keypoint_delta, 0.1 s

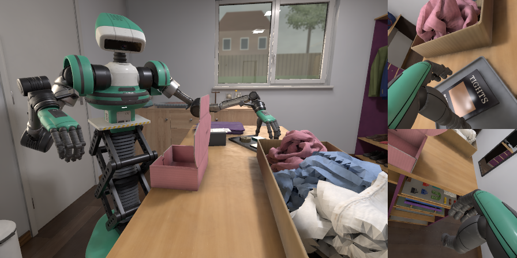R -351 193 570, 1 100 -2, 88 -2 -47, 36, tips 14 21 124, 21 72 125, 4 73 125, -12 73 122, -27 75 109. L 361 270 1049, 1 100 -2, -40 2 91, 96, tips 15 12 123, 21 -105 125, 4 -106 126, -13 -107 122, -28 -104 102. Base. Camera 1131, 0 21 98, 100 1 0

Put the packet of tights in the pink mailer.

R500500500496500502504500498t500500500i500501500m500501500r500501500l500500500 L500509500t500501500i500500500m500500500r500500500l500500500 B500500500
